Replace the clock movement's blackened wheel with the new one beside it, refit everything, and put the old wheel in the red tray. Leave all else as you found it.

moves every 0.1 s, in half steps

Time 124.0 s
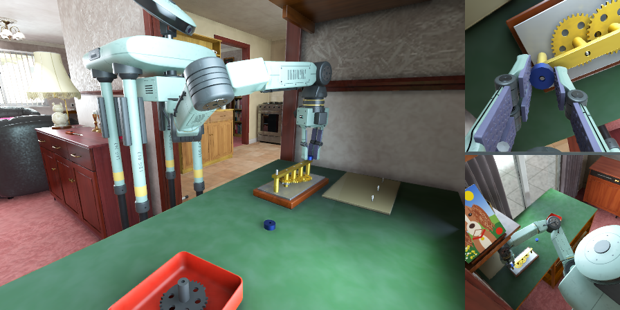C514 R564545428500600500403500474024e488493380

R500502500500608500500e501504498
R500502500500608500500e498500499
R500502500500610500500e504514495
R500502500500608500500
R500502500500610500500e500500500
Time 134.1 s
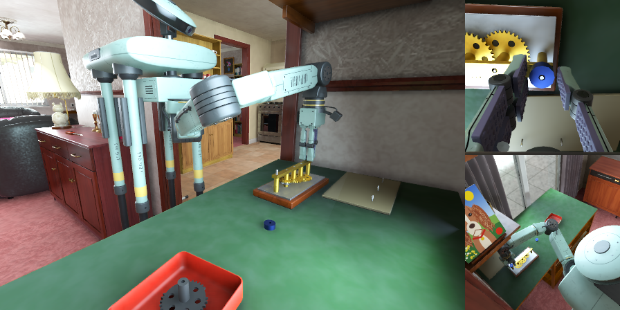C514 R564545429500600500559500581032e491502379

R499500502500382500500e498500499
R499502502500384500500e499494502
R498500499500386500500e497496500
R498500499500384500500e497496500
R500500500500384500500
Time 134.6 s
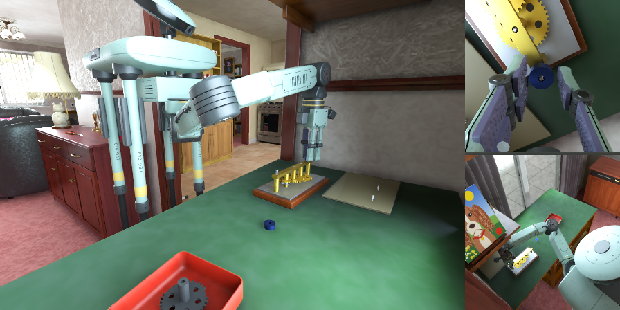C514 R563545429500600500461500592032e491502378

R500500500500382500500e497494500
R500500500500382500500
R498500499500384500500e497494500
R500502500500382500500e497496500
R501500498500384500500e500500500
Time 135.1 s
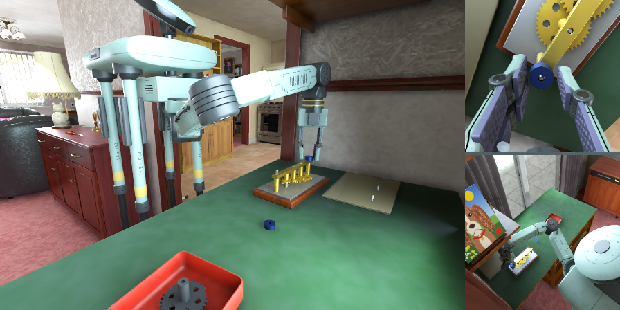C514 R563545429500600500401500511032e490502378

R500500500500386500500e502500501
R500500500500384500500
R500500500500384500500e500502500
R501500498500382500500e500500500
R501498498499386502500e502498501
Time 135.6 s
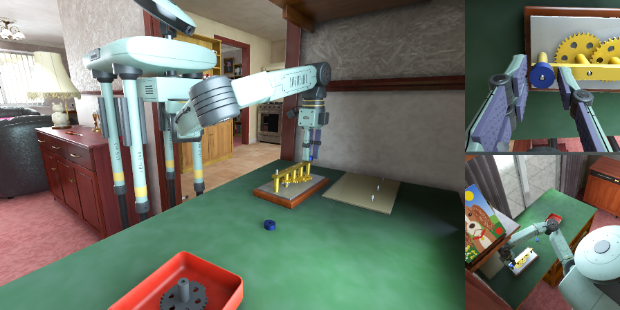C514 R563545428500600500440500420032e491502378

R500500500500384500500e499494502
R500500500500382500500
R501500498500390500500
R503500500500430500500
hold
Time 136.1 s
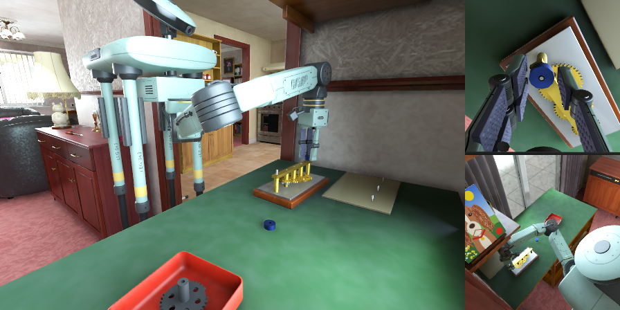C514 R564545428500600500526500404032e492506378

hold
R498500499500500500485
hold
hold
R500500500
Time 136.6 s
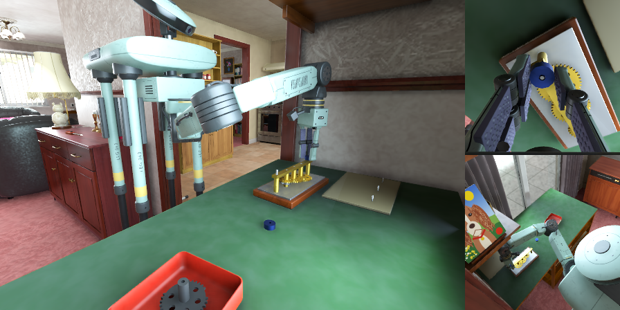C514 R564545428500600500529500404025e492506378

hold
hold
hold
R500500500500500500490
R500500500500508500500
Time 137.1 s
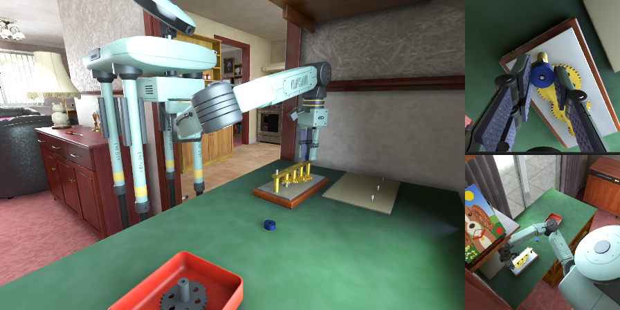C514 R564545428500600500528500404024e492506378

R500500500500546500500
R500500500500588500500
R500500500500612500500
R500500500500616500500e485454509
R500500500500616500500
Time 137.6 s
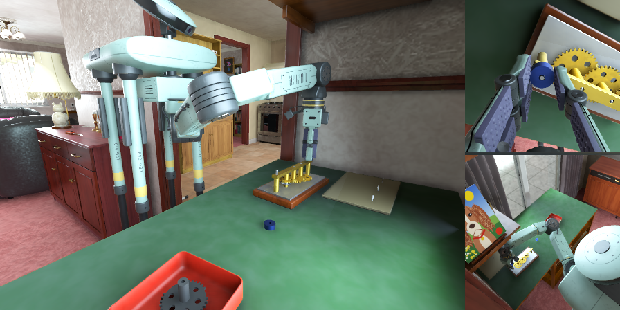C514 R563545429500600500458500409024e489499379

R500500500500618500500
R500500500500618500500e496486505
R500500500500616500500
R500500500500616500500e499498502
R500500500500618500500e499496502
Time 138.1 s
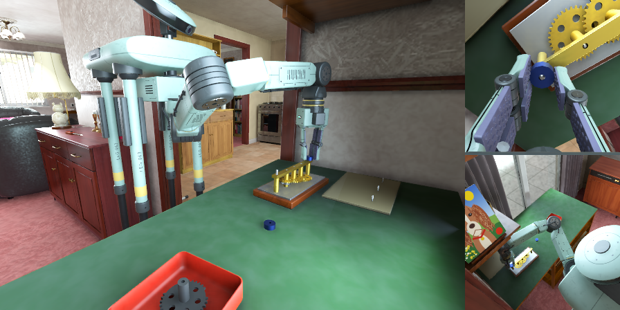C514 R564545429500600500400500490024e487493380

R500500500500618500500e503504500
R500500500500618500500e500500500
R500500500500616500500e503504500
R500500500500616500500e500500500
R500500500500616500500e503504500
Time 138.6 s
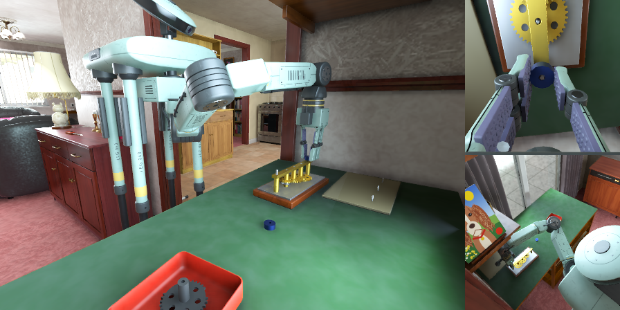C514 R564545429500600500441500581024e488494380

R500500500500618500500e500500500
R500500500500618500500e501504498
R500500500500616500500e500500500
R500500500500616500500e498492503
R500500500500616500500e502498501
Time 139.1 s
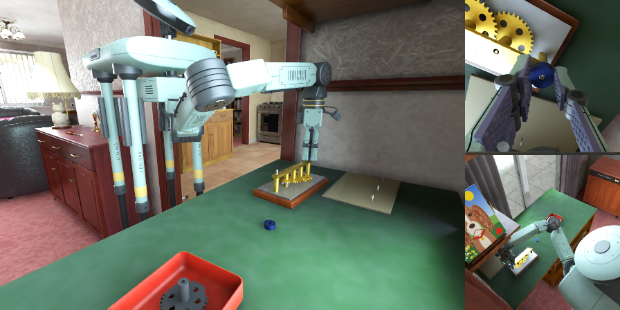C514 R564545429500600500540500592024e488493381

R500500500500618500500e500498500
R500500500500614500500e501504498
R500500500500618500500e499496502
R500500500500618500500e501504498
R500500500500616500500
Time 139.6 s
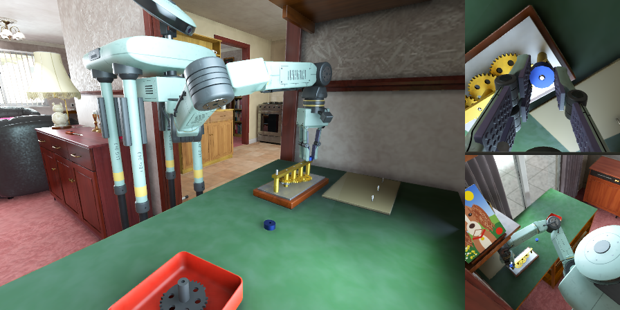C514 R564545428500600500599500511024e488493380

R500500500500608500510e493474509
R500500500500572500508
R500500500500528500500
R500500500
hold
hold
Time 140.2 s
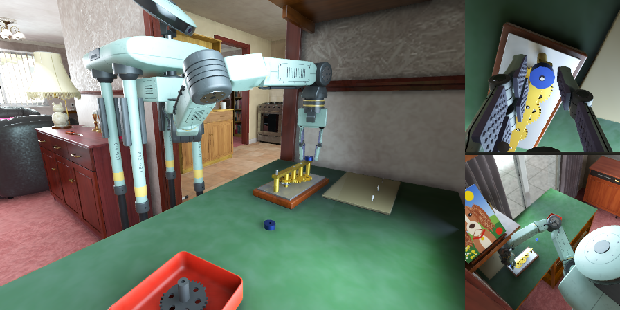C514 R564545429500600500592500460032e487490382

R500500500500454500500
R500500500500408500500
R500502500500384500500e515546487
R502500501500386500500
R499500502500386500500
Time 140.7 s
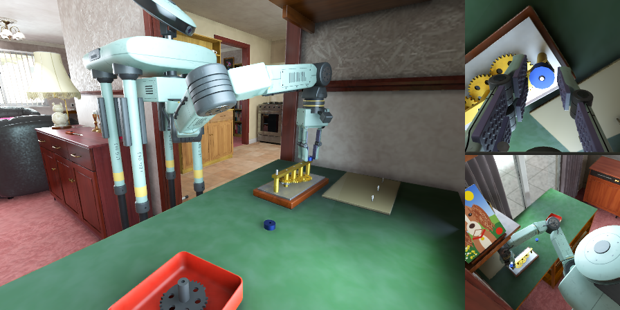C514 R564546429500600500595500530032e489497379

R500500500500384500500
R500500500500382500500e508520496
R500500500500382500500e504510498
R499500502500386500500e503504500
R499502502500386500500e499496502
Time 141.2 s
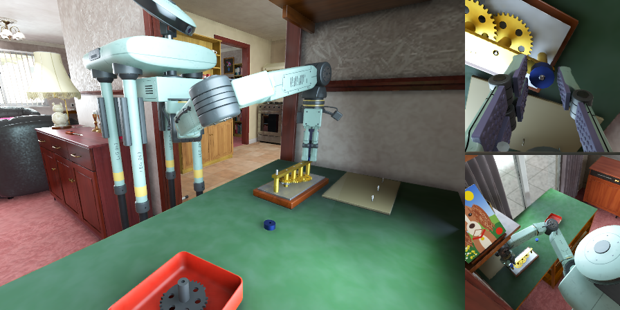C514 R564545429500600500522500598032e491502378

R500500500500386500500
R498500499500384500500e500502500
R500500500500384500500e500498500
R498500499500384500500e500500500
R500500500500384500500e497494500
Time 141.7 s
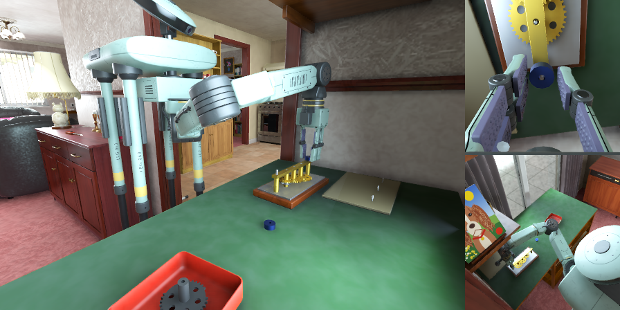C514 R563545429500600500428500570032e491502378

R500500500500384500500
R500500500500386500500e497494500
R500502500500384500500
R500500497500382500500e497494500
R500500500500386500500e499494502
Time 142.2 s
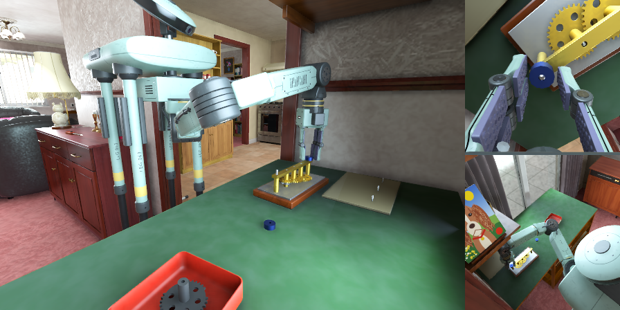C514 R563546429500600500403500474032e491503378

R500498497500384500500e502500501
R500500500500386500500e502500501
R501500498500384500500
R500500500500386500500e502498501
R500502500500386500500e499494502
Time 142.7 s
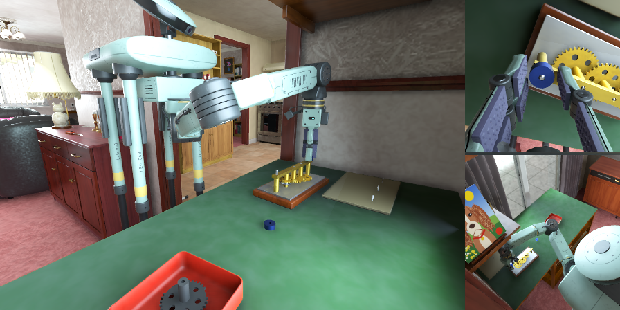C514 R564546428500600500473500404032e491503378

R501500498500392500500
R500500500500432500500
R502500501500472500500
hold
R500500500500500500481
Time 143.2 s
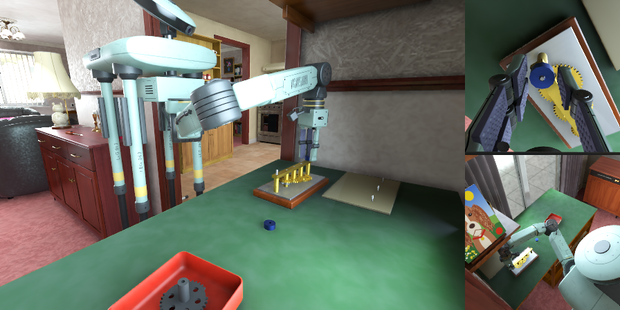C514 R564545429500600500525500403032e491504378

hold
hold
hold
hold
hold
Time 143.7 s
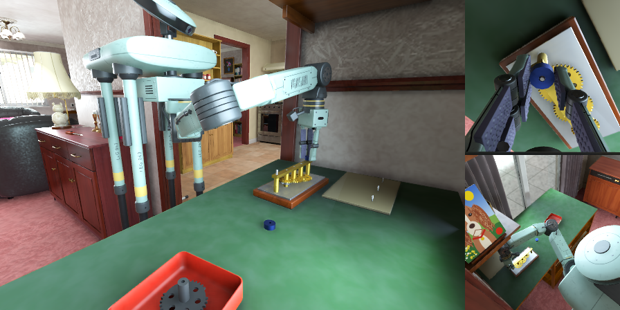C514 R564546429500600500525500403024e491504378

hold
hold
R500500500500508500500
R498500499500546500500
R498500499500588500500
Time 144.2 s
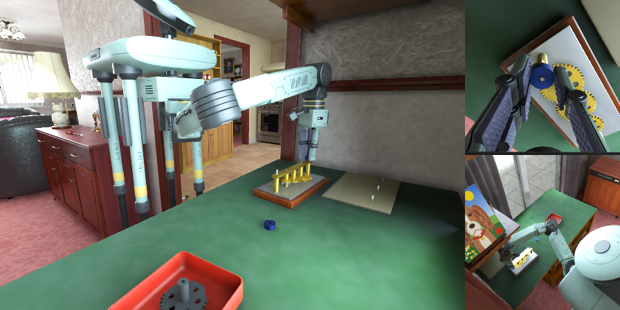C514 R564546428500600500512500401024e491503378

R498500499500612500500
R498500499500616500500
R497500500500618500500
R497500500500616500500
R499500502500616500500e495482506
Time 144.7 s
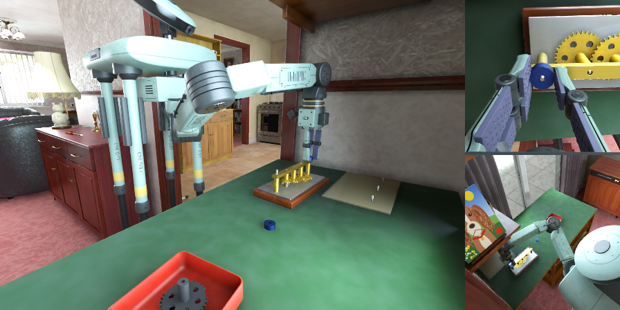C514 R564546428500600500422500438024e488494380

R499500502500614500500e500494503
R499500502500614500500e503504500
R499500502500614500500e500498500
R499500502500618500500e503504500
R499500502500616500500e502498501
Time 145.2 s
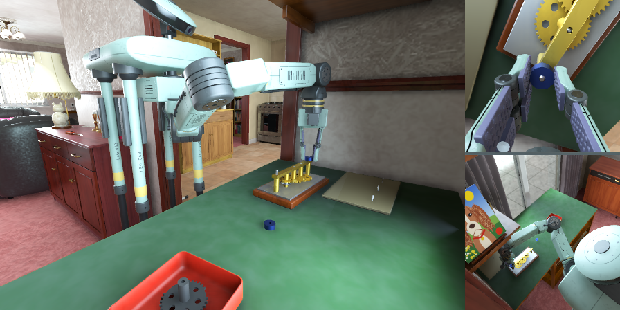C514 R564546429500600500407500536024e488494380

R499500502500616500500e503504500
R500500503500618500500e500498500
R500500503500614500500e503504500
R502500501500616500500
R502500501500616500500e500502500
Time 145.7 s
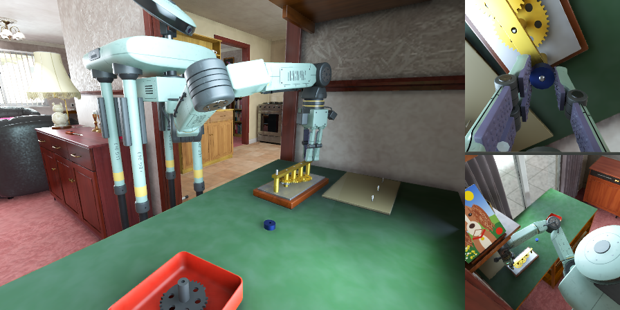C514 R564546429500600500483500599024e488493381

R502500501500616500500e500500500
R502500501500616500500e502508497
R502500501500616500500e500498500
R502500501500616500500e502508497
R500500500498616499500e500500500
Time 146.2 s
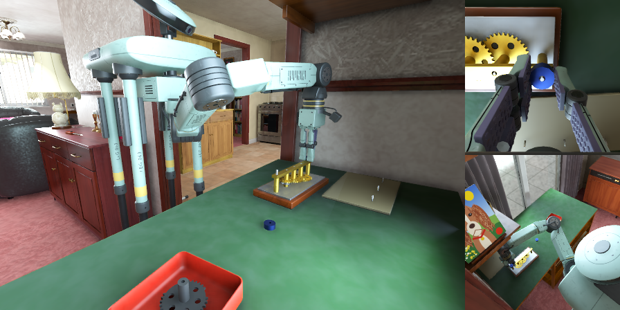C514 R564546429500600500577500564024e488494380

R501500498500614500500e501506498
R501500498500610500500e499496502
R501500498500588500500
R500500500500562500500
R500500500500534500500
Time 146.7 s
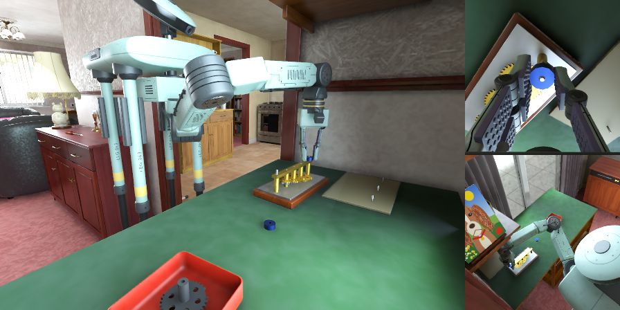C514 R564546429500600500599500486024e487492381

hold
hold
R500500500500502500513
hold
hold
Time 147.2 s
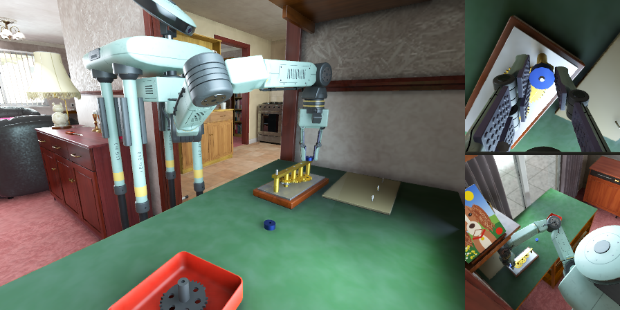C514 R564546429500600500598500481029e487491381

hold
R500498500
R500486500
R498476496500498500500
R487476477500488500500
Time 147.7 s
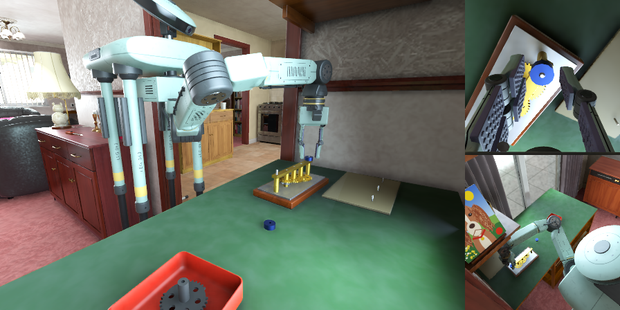C514 R564543428500600500598500481037e487490382

R472482455500478500500e462514480
R456492433500470500500
R449498419500464500500
R444500413500462500500
R444500413499462502500
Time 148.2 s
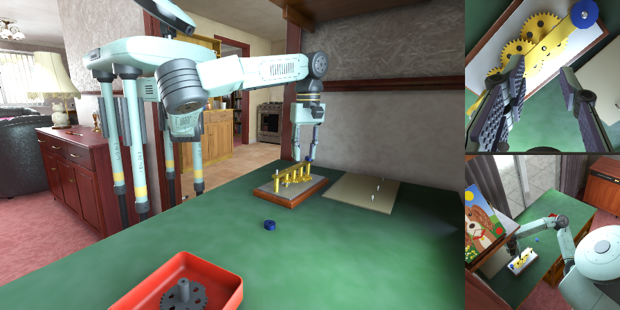C514 R553541411500600500600500508037e471495375

R444500410499462502500
R444500410499462502500
R444500410500462500500e424510496
R444500413500462500500e426506500
R444500413499462502500e431494507
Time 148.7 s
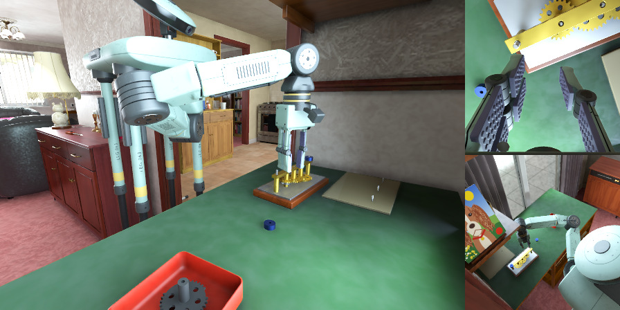C514 R538541388500600500591500541037e451501372

R446500414499462502500e436490511
R445500411499460502500e443502508
R447506415500460500500e447504509
R454520426500460500500e451502510
R463534443497462500500e465510506
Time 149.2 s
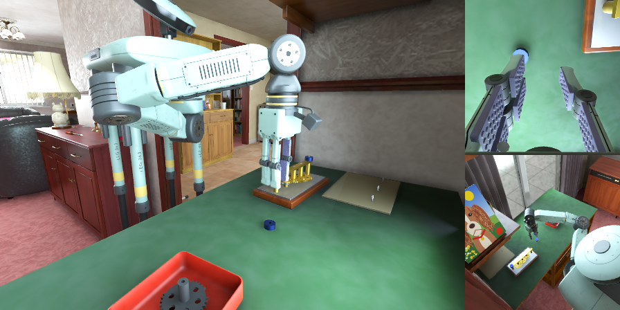C514 R524543366500600501572499570037e437501375

R475552460497464500500
R484566475500466500500
R491562488500472500500
R498548496500480500500
R500528500
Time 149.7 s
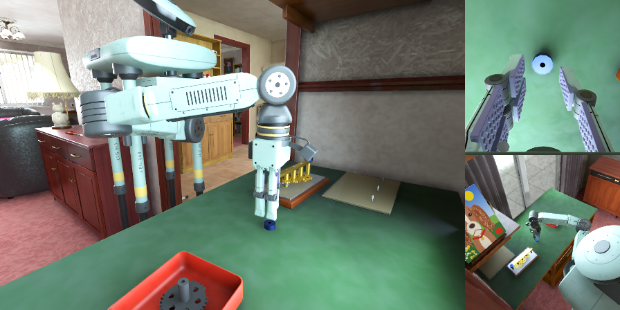C514 R520557360500600500550500587037e432509374

R502510501500496500500
hold
hold
R500500500
hold
R500500500500500500497
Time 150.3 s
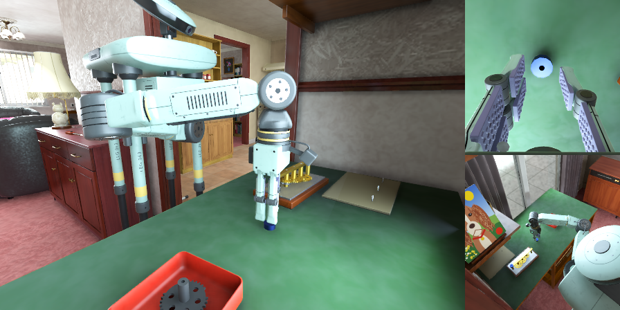C514 R521558360500600500548500587037e432510373

R500504500500496500500
R500508500500488500500
R500516500500480500500
R500522500500474500500
R500526500500480500500
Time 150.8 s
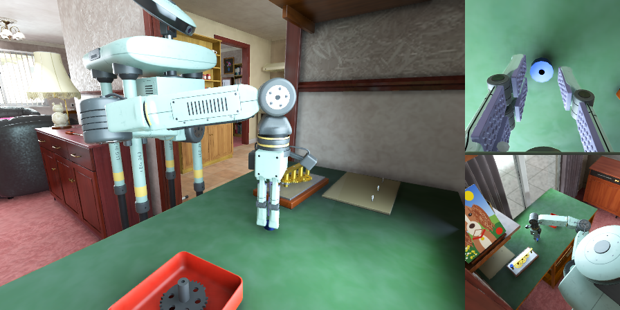C514 R521562360500600500535500594034e432512373

R500526500
R500516500
R500506500
hold
R500500500498498499481
hold
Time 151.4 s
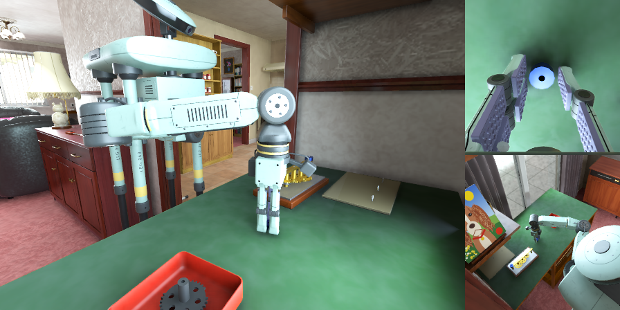C514 R521565360500600500533500594032e432514373

R500500500500500500500
hold
hold
hold
hold
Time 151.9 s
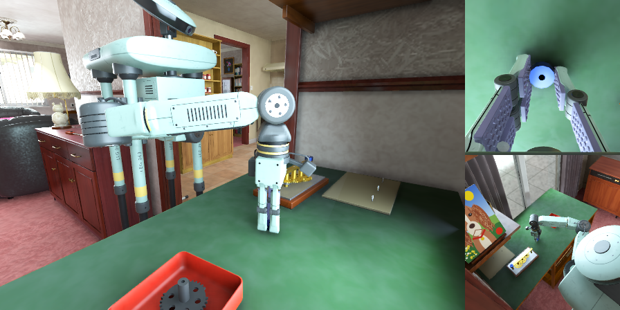C514 R521565360500600500533500594024e432514373

hold
R500494500
R500484500
R500470500
R500456500500498500500
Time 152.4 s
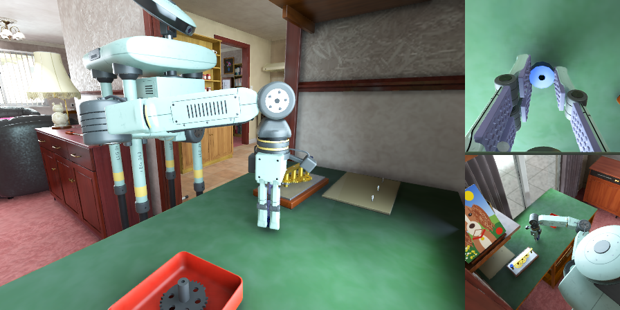C514 R521561360500600500533500594024e432513373

R500448500500492500500
R502442501500480500500e504456508
R501440506500472500500e506446512
R503440512500466500500e507454511
R507448521500464500500e509474505
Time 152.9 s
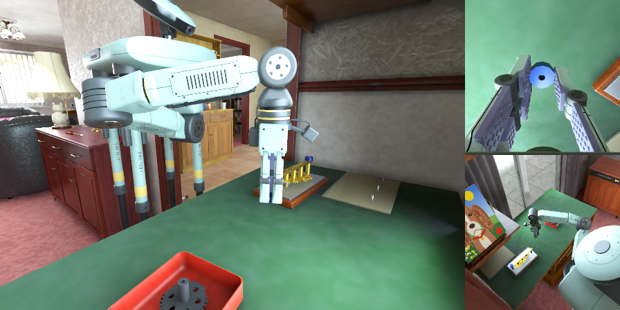C514 R521547362500600500515500599024e433502375

R509458530502464501500e513486500
R511468541500466500500
R515478552500466500500
R519486563500464500500
R521496567502464501500
